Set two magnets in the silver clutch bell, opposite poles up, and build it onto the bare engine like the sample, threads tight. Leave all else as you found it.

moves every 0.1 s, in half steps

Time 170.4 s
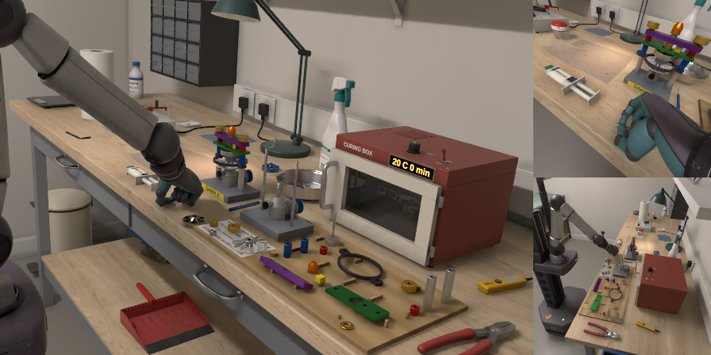C518 R455622543468591527564500577000t518538606i520552608m506543565r490541557l479540552e400522467

R498490496m500501498r500501499l500501499
R500480494
R503476491496500493500t501509495i501491494m500501499r499501499l500501499
R507478487488500486500t500506497i500494496r499501499
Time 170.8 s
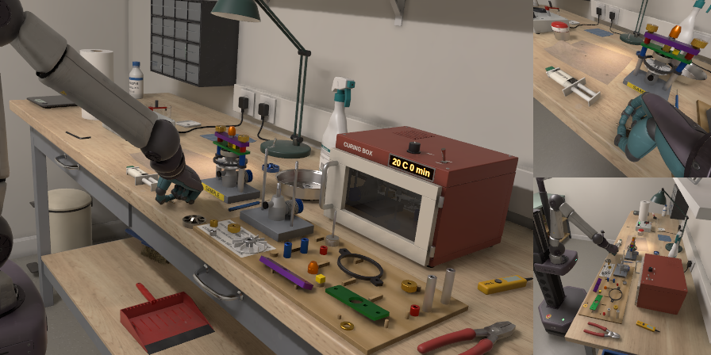C518 R455621542468591526564500577000t518538606i520552608m506544563r490542556l478541551e399521466

R509482481481500477500t500504498i500495497r500502499
R511486477475500471500
R513486474473500467500r500501500
R516488471471498464500
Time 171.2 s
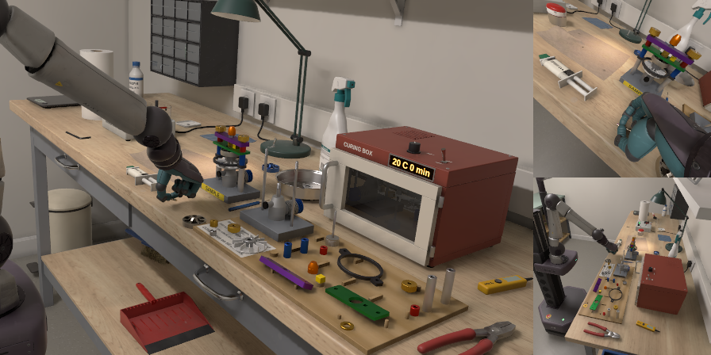C518 R457619539481597515564501577000t518538606i519552608m506545563r490543556l478542551e396520460

R517488470469498463500
R519488468468498459500
R519488468466500457500
R519488468466500457500
